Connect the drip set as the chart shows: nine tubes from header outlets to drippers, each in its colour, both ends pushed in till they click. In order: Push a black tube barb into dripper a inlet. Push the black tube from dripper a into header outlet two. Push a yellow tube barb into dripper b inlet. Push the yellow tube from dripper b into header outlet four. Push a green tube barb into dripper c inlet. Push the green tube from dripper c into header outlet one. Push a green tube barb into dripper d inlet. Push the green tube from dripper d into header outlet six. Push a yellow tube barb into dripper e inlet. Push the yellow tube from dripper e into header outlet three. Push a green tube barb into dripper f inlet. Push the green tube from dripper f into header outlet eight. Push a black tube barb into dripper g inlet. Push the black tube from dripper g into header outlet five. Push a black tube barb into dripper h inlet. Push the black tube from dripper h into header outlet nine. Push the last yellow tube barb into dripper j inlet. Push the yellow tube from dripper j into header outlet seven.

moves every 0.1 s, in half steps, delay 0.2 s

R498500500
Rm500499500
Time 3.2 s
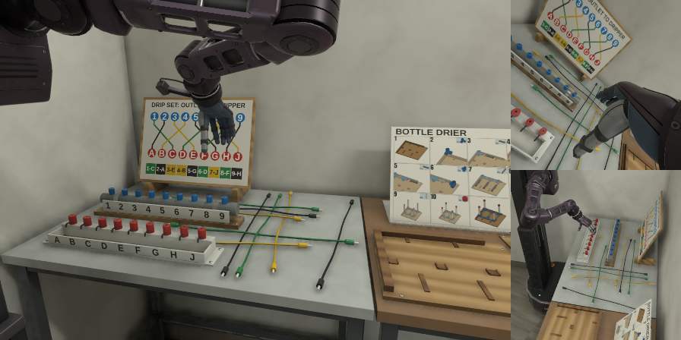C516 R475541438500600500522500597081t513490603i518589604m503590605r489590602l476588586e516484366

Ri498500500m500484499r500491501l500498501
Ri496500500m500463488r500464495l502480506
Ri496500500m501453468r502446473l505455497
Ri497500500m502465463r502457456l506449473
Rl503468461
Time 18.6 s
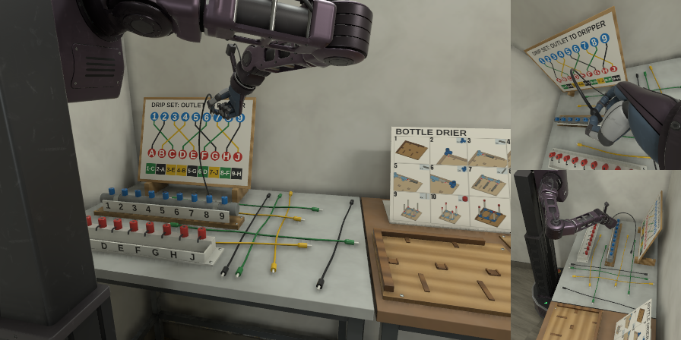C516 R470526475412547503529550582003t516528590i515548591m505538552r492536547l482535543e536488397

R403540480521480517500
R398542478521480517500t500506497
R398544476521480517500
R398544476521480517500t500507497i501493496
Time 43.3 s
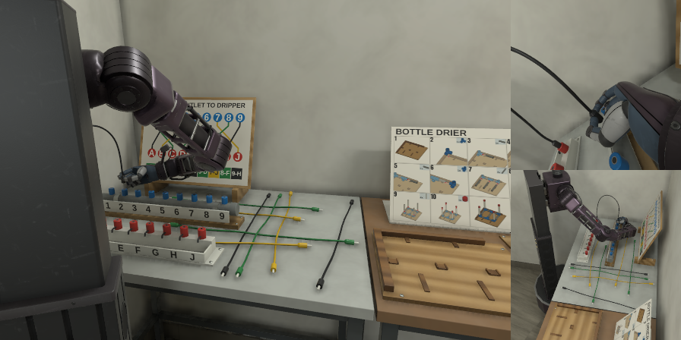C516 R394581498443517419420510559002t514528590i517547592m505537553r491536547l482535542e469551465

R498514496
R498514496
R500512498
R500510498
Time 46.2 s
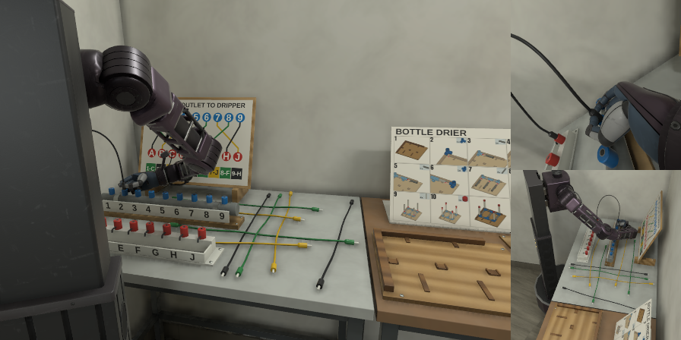C516 R394586497444517419419510558001t515528589i516547592m505537553r491536547l482535542e464553466

R500502500
R498494500
R498494500
hold
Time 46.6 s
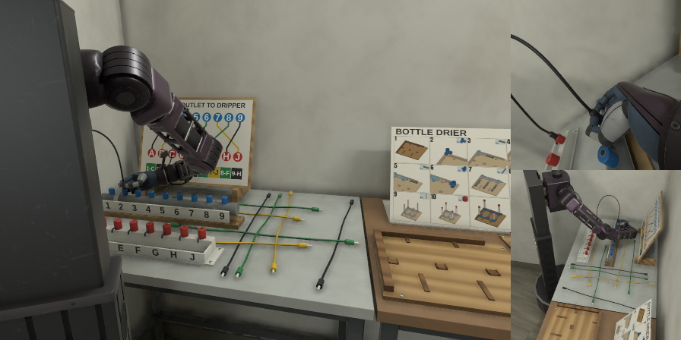C516 R394586497445518419419511557001t514528589i515547592m505537553r491536547l482535542e465552466

Rt504520488
hold
Rt503516492i503484490
Rt501506498i501494497
Rt500499500i500501500
Rt500497499i499503499
Rt500495499i499505499
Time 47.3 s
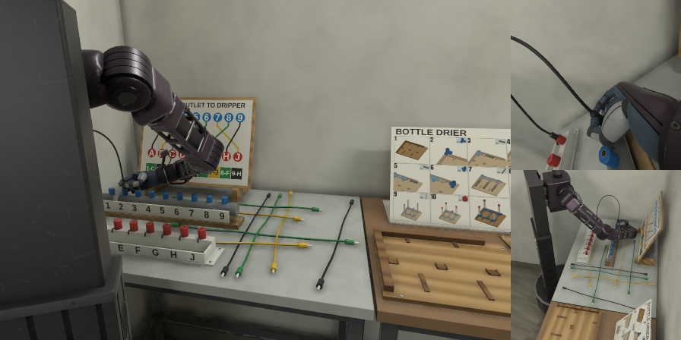C516 R394585498444517419419511558002t512528590i515547593m505537553r491536547l482535542e466552466

Rt501492501i499509499m500499504r500499503l500499503
Rt501494501i499507500m500499506
Rt502500501i500504500m500499506r500499506l500498505
Rm500500505r500499503l500499502
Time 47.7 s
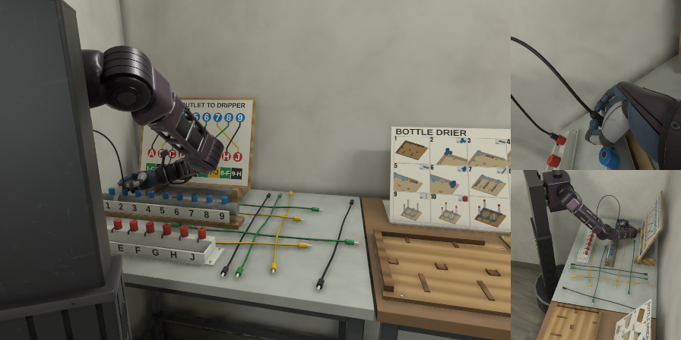C516 R394585498444517419419511558014t513520590i514556592m505536556r491535549l482534545e465552466

Ri500499500m500500504l500500501
Rr500500502l501500501
Rr500500503
Rr500500502
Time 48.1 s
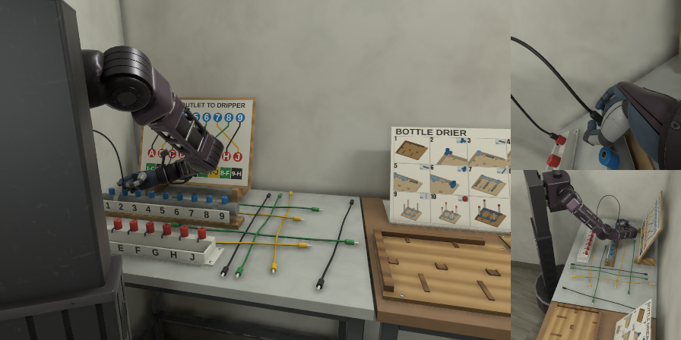C516 R394585498444517419419511558012t514522591i514556592m505536562r492534552l482533547e465552466

R500498502502500500500r500500502l500500501
R511486515512500493500l500500501
R522472529521500485500l500500501
R532464530525500478500l500500501
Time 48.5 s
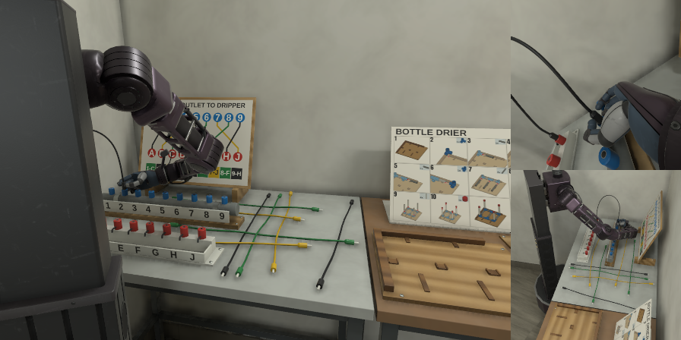C516 R394585498444518419419510558011t514522591i514556592m505536562r492534555l482533548e466551466

R536464526523500477500
R539468522522500475500
R543470519524500472500e545446507
R547472517526500470500
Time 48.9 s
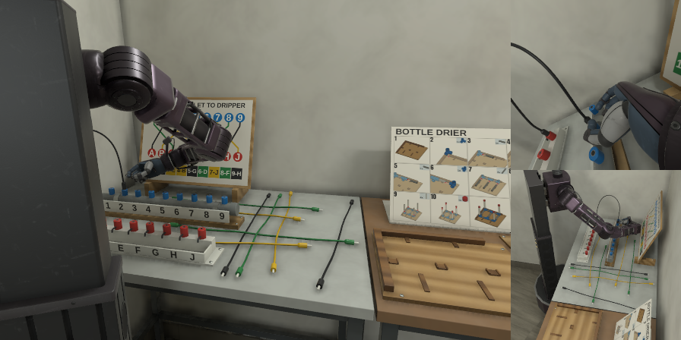C516 R402578505450542425421514560011t514522591i514556592m505536562r492534555l482533550e474542469

R547474515526500468500
R545474515526500468500
R545476517526500468500
R545476515526498468500
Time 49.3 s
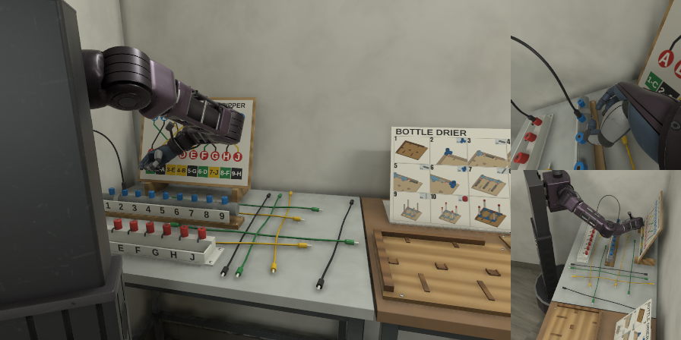C516 R413574510462566435425519563011t514522591i514556592m505536562r492534555l482533550e483531469

R545476515524498468500
R545474515526500468500
R543476515526500468500
R543476515526500468500
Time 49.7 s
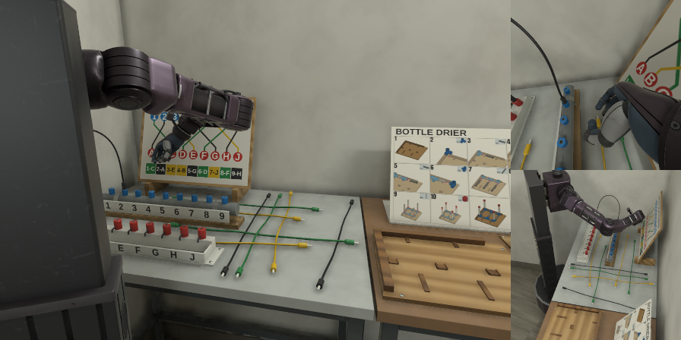C516 R422570513477581447429523566011t514522591i514556592m505536562r492534555l482533550e488524468

R543478513524500468500
R545478513526500468500
R541478514524498470500
R525486509515498481500
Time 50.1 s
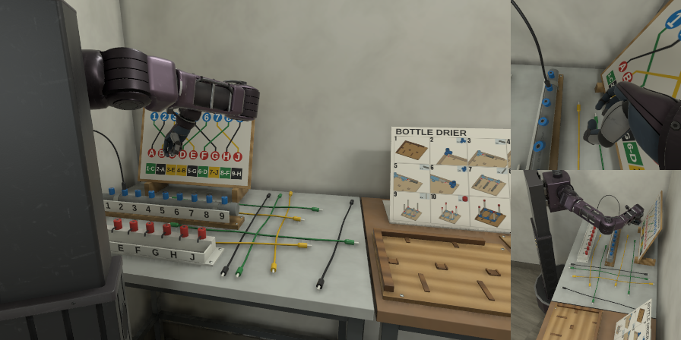C516 R432566517496593463435526571011t514522591i514556592m505536562r492534555l482533550e492518466

hold
R500500500
hold
hold
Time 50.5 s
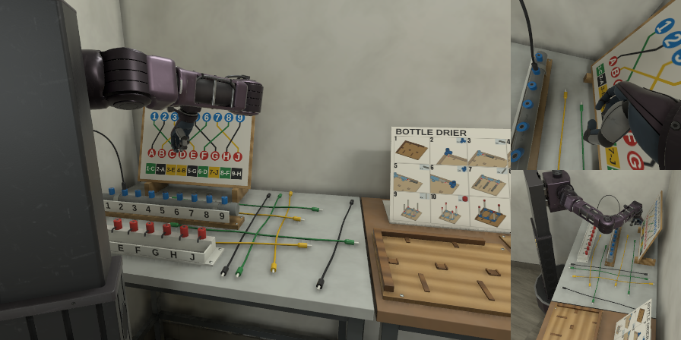C516 R437564519507596472437526573011t514522591i514556592m505536562r492534555l482533550e493516465

B498500494
B494501484
B490502472
B486502461
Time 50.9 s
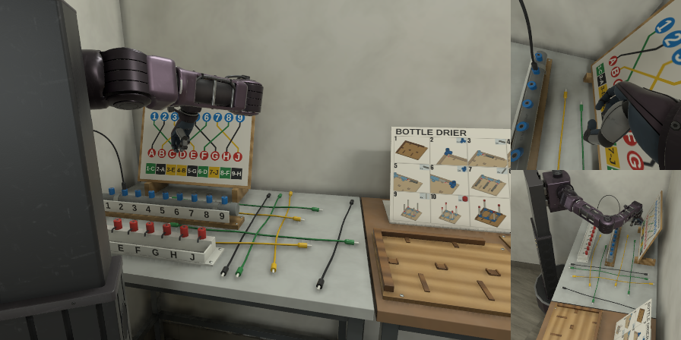C516 R439564518507596471438527574011t514522591i514556592m505536562r492534555l482533550e495516463

B482503450
B478504441
B476505432
B474505427
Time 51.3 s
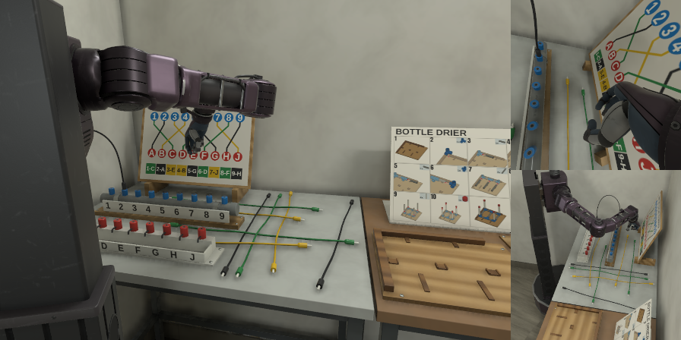C516 R455564507503596471447526581011t514522591i514556592m505536562r492534555l482533550e506516442

B472505422
B471505420
B471506418
B471506419
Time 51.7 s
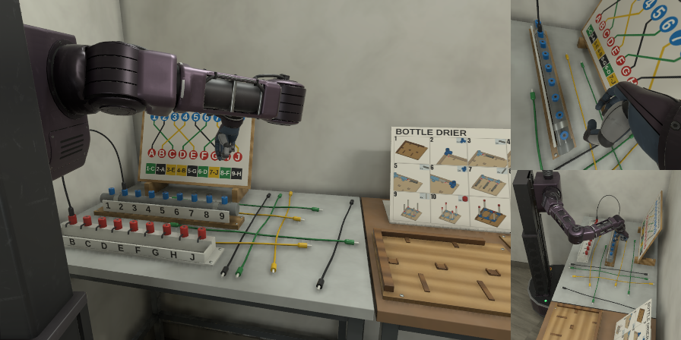C516 R481564482497596471466526590011t514522591i514556592m505536562r492534555l482533550e517516408

B472506421
B473505426
B475505431
B478504439
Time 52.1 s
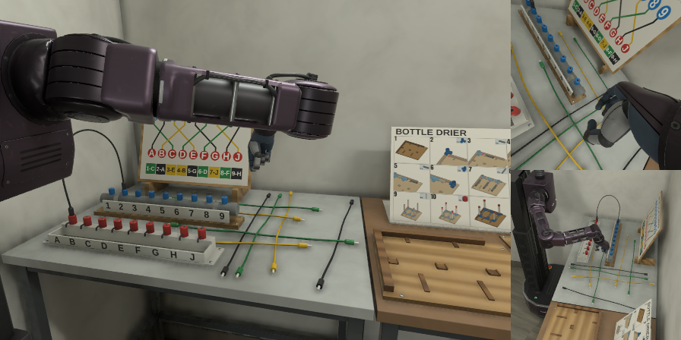C516 R503564450490596472487526596011t514522591i514556592m505536562r492534555l482533550e520516370

B482503447
B485502458
B489502470
B493501482
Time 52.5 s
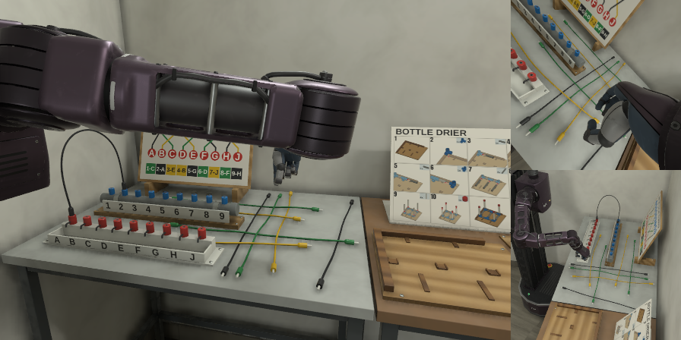C516 R513564423486596475504526596011t514522591i514556592m505536562r492534555l482533550e517516344

B497500492
hold
hold
hold
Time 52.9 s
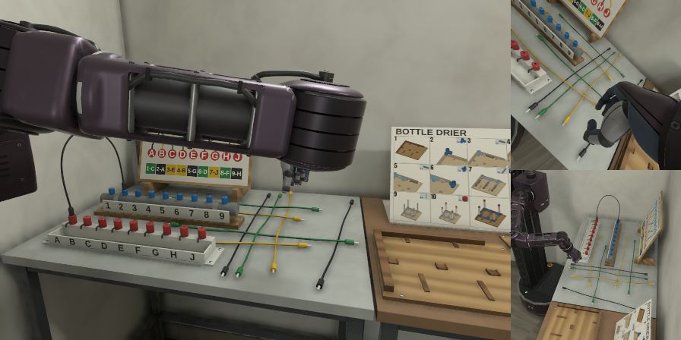C516 R516564416484596475508526596011t514522591i514556592m505536562r492534555l482533550e516516338

hold
R498500502500500498500
R507514516503498486500
R516528529508494473500
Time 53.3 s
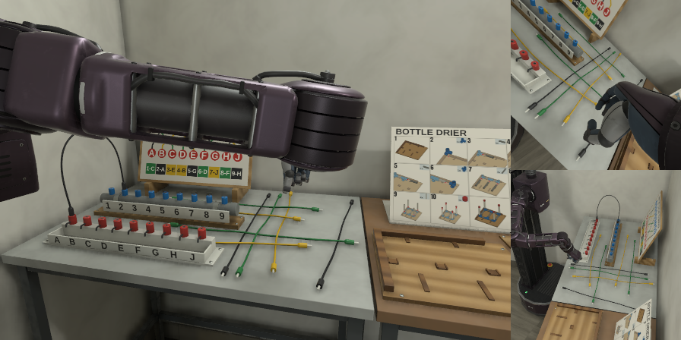C516 R516564416485596475508526596011t514522591i514556592m505536562r492534555l482533550e516516338

R518536537510492467500
R518536539510492465500
R518536537512492465500
R520538537512492465500
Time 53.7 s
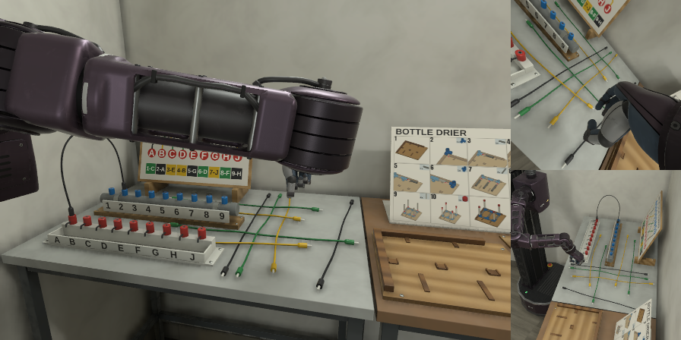C516 R521571423506598480509519598011t514522591i514556592m505536562r492534555l482533550e516519342

R520538537512492465500
R520538539512494465500
R518538537510494465500
R520540537510492465500
